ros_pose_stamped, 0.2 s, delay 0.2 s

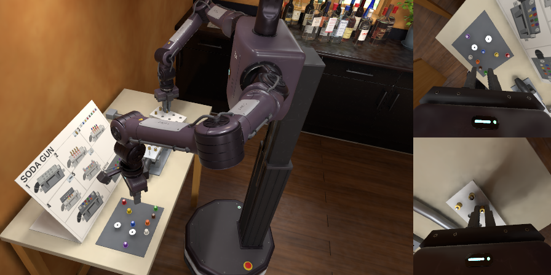R 380 -322 895, 0 0 -100, -87 -49 0, 11. L 446 320 1017, 0 0 -100, 49 -87 0, 25. Base. Camera 314 929 1812, -9 -75 -66, -100 5 9
right_pose: {position: {x: 0.3800, y: -0.3222, z: 0.8950}, orientation: {x: 0.863, y: -0.505, z: -0.001, w: 0.000}}
right_gripper: {position: 0.0108}
left_pose: {position: {x: 0.4457, y: 0.3200, z: 1.0169}, orientation: {x: -0.967, y: -0.253, z: -0.001, w: 0.000}}
left_gripper: {position: 0.0251}
base: {forward: 0.0000, left: 0.0000, turn_left: 0.000}

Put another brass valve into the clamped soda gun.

right_pose: {position: {x: 0.3802, y: -0.3222, z: 0.9183}, orientation: {x: 0.863, y: -0.505, z: -0.001, w: 0.000}}
right_gripper: {position: 0.0000}
left_pose: {position: {x: 0.4458, y: 0.3199, z: 1.0168}, orientation: {x: -0.967, y: -0.253, z: -0.001, w: 0.000}}
